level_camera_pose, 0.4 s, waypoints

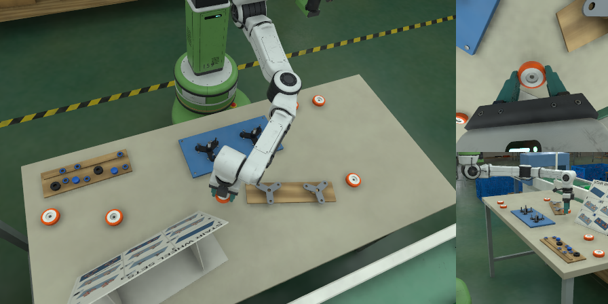R 66 982 435, 0 100 0, 96 0 -27, 52. Base. Camera 1041, 7 85 52, 100 -8 0
R517745359500600500596500473052 B500500500

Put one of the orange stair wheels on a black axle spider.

R515722367500600500596500473042
